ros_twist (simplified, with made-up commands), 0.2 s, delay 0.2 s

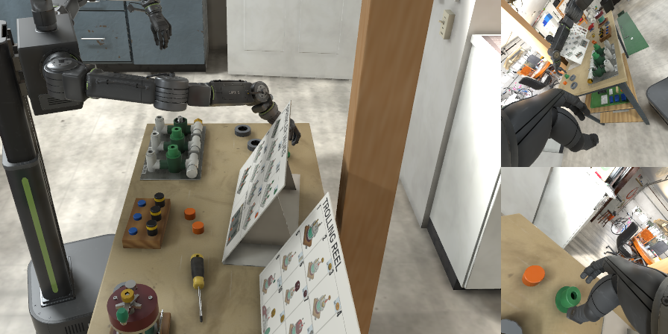R 713 -315 58, 0 0 -100, 92 -39 0, 51, tips 13 8 105, 20 71 106, 6 71 105, -8 34 55, -18 33 50. L 443 281 203, 1 0 -100, -26 97 0, 31, tips 13 -17 105, 20 -61 105, 6 -61 105, -9 -34 55, -18 -32 50. Base. Camera 80 -1704 995, 29 77 -56, 94 -34 1

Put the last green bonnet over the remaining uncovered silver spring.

right_twist: {linear: {x: 0.003, y: -0.002, z: -0.048}, angular: {x: 0.00, y: 0.00, z: 0.00}}
right_gripper: {position: 0.036}
right_thumb: {thumb_x: -0.003, thumb_y: 0.015, thumb_z: 0.000}
right_index: {index_x: 0.000, index_y: -0.024, index_z: 0.000}
right_middle: {middle_x: 0.000, middle_y: -0.020, middle_z: 0.000}
right_ring: {ring_x: 0.000, ring_y: 0.000, ring_z: 0.000}
right_little: {little_x: 0.000, little_y: 0.000, little_z: 0.000}
left_twist: {linear: {x: 0.000, y: 0.000, z: 0.000}, angular: {x: 0.00, y: 0.00, z: 0.00}}
left_gripper: {position: 0.031}
left_thumb: {thumb_x: 0.000, thumb_y: 0.000, thumb_z: 0.000}
left_index: {index_x: 0.000, index_y: 0.000, index_z: 0.000}
left_middle: {middle_x: 0.000, middle_y: 0.000, middle_z: 0.000}
left_ring: {ring_x: 0.000, ring_y: 0.000, ring_z: 0.000}
left_little: {little_x: 0.000, little_y: 0.000, little_z: 0.000}
cmd_vel: {linear: {x: 0.000, y: 0.000}, angular: {z: 0.00}}
